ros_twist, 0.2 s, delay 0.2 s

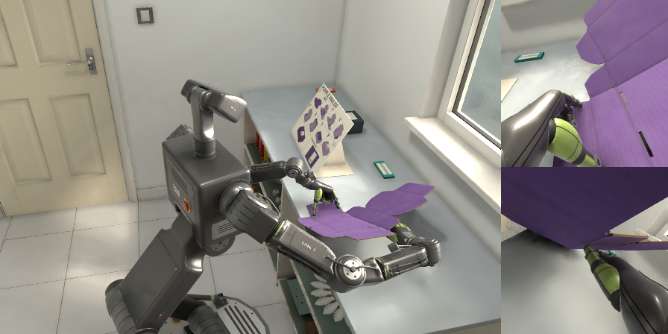R 537 -334 821, -1 38 -93, 45 83 33, 29, tips 56 104 74, 26 143 99, 4 153 102, -18 145 97, -40 123 85. L 525 -27 774, -6 -45 -89, -99 12 1, 71, tips 15 12 123, 15 -104 124, 6 -44 74, -10 -40 66, -21 -39 59. Base. Camera -444 -1024 1905, 43 70 -56, 86 -52 1

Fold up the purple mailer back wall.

right_twist: {linear: {x: -0.053, y: -0.191, z: -0.032}, angular: {x: -0.15, y: -0.13, z: -0.34}}
right_gripper: {position: 0.029}
right_thumb: {thumb_x: -0.007, thumb_y: 0.005, thumb_z: -0.001}
right_index: {index_x: -0.002, index_y: -0.013, index_z: 0.010}
right_middle: {middle_x: 0.000, middle_y: 0.000, middle_z: 0.000}
right_ring: {ring_x: 0.000, ring_y: 0.000, ring_z: 0.000}
right_little: {little_x: 0.000, little_y: 0.000, little_z: 0.000}
left_twist: {linear: {x: 0.000, y: 0.000, z: 0.000}, angular: {x: 0.00, y: 0.00, z: 0.00}}
left_gripper: {position: 0.056}
left_thumb: {thumb_x: 0.000, thumb_y: 0.000, thumb_z: 0.000}
left_index: {index_x: 0.000, index_y: 0.000, index_z: 0.000}
left_middle: {middle_x: 0.000, middle_y: 0.000, middle_z: 0.000}
left_ring: {ring_x: 0.000, ring_y: 0.000, ring_z: 0.000}
left_little: {little_x: 0.000, little_y: 0.000, little_z: 0.000}
cmd_vel: {linear: {x: 0.000, y: 0.000}, angular: {z: 0.00}}
